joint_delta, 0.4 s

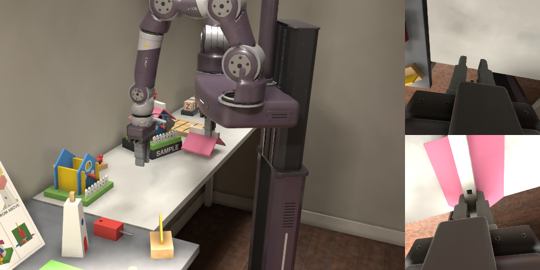R joints 99 36 58 113 0 -27 -59, 35 -353 94, 0 -1 -100, -64 -77 1, 17. L joints -27 22 58 91 1 10 -5, 330 51 152, 0 0 -100, -51 -86 0, 22. Torso joints 849. Base. Camera 397 1406 734, -17 -92 -34, -98 17 4

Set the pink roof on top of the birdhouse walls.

R407290393695499625593483 L577370627579532425391500 T499 B500500500
